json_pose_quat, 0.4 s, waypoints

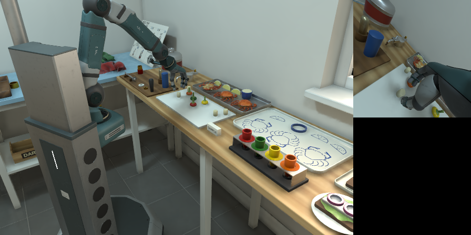R 518 -133 70, 0 0 -100, 95 -31 0, 40, tips 15 19 124, 24 74 126, 6 74 125. Base. Camera -632 -863 605, 74 48 -46, 53 -85 -4
{"arm": {"position": [0.518, -0.133, 0.070], "rotation": [0.000, 0.809, 0.588, 0.000], "gripper": 0.040, "thumb": [0.015, 0.019, 0.124], "index": [0.024, 0.074, 0.126], "middle": [0.006, 0.074, 0.125]}, "base": [0.000, 0.000, 0.000]}

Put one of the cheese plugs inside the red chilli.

{"arm": {"position": [0.519, -0.129, 0.066], "rotation": [0.001, 0.807, 0.591, 0.002], "gripper": 0.038, "thumb": [0.015, 0.022, 0.124], "index": [0.023, 0.072, 0.126], "middle": [0.006, 0.071, 0.125]}}
